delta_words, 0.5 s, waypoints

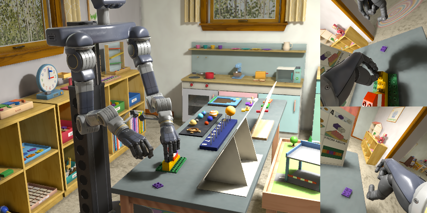R -67 572 1310, 37 92 -15, 58 -35 -74, 27, tips 16 18 106, 16 75 107, 6 43 74, -10 40 66, -21 39 59. L 15 641 1482, 5 100 -6, -16 7 98, 8, tips 15 -34 124, 23 -57 125, 6 -58 124, -10 -42 59, -21 -40 54. Base. Camera 1444, -1 27 96, 100 3 0

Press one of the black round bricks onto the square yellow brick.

R right 10 down 22 away 12 tipaway 5 ccw 1 tipleft 2 open 1t500500500i500500500m500500501r500500500l500500500 L up 2 tipaway 0 open 5t500504500i500497500m500497500r500500501l500500501 B500500500
